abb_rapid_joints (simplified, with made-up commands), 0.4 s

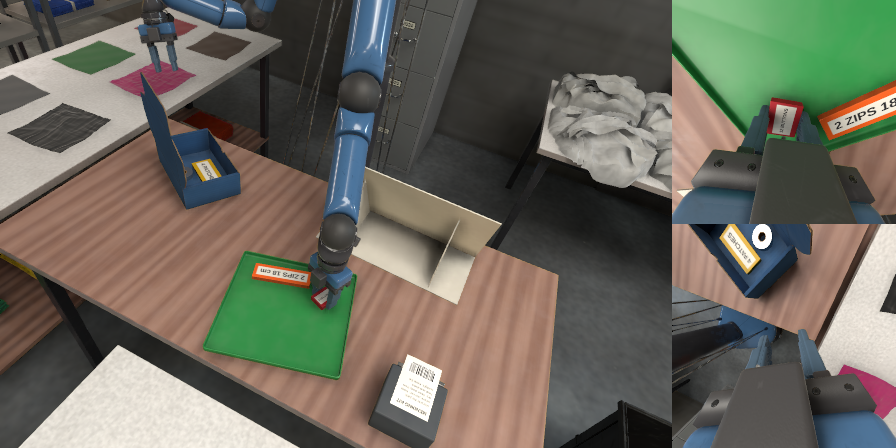R joints 14 11 100 21 -115 -67, 479 -242 228, -1 34 -94, 88 -45 -17, 40. L joints 52 30 36 1 -65 -42, 384 603 26, 3 0 -100, 19 -98 0, 41. Torso joints 826. Base. Camera 760 1061 863, -45 -55 -70, -84 52 12
T_ROB_R: MoveAbsJ [14.4,10.6,100.2,21.1,-114.6,-67.3], v10, fine, tool0;
T_ROB_R: g_MoveTo 40.2;
T_ROB_L: MoveAbsJ [52.4,29.8,35.9,1.2,-64.5,-42.2], v10, fine, tool0;
T_ROB_L: g_MoveTo 41.0;
Set_torso [826.4];
Set_base [0.0,0.0,0.0];

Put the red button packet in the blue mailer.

T_ROB_R: MoveAbsJ [14.4,10.7,100.0,21.1,-114.6,-67.3], v10, fine, tool0;
T_ROB_L: MoveAbsJ [46.8,19.9,60.7,1.0,-79.2,-37.2], v300, fine, tool0;
T_ROB_L: g_MoveTo 39.7;
Set_base [-0.1,-0.1,0.0];
